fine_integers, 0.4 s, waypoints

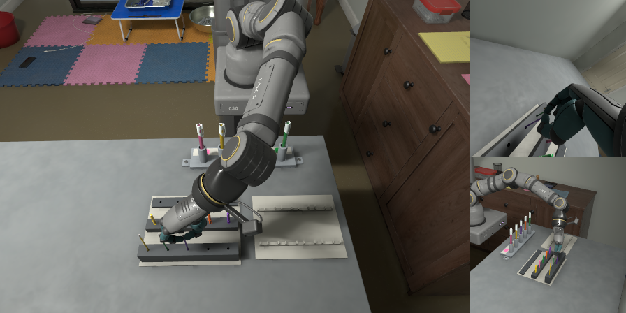R 633 -133 99, 3 -10 -99, 27 -96 11, 0, tips 14 31 90, 16 44 91, 5 36 61. Base. Camera 839 -30 602, -62 -1 -79, 0 100 -2
63272,-13290,9874,30037,4222,236,0,1444,3085,9005,1591,4389,9112,549,3634,6079,0,0,0

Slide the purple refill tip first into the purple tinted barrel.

63272,-13291,9873,30036,4222,236,0,1444,3329,8936,1585,4205,9039,544,3626,6008,6,2,2
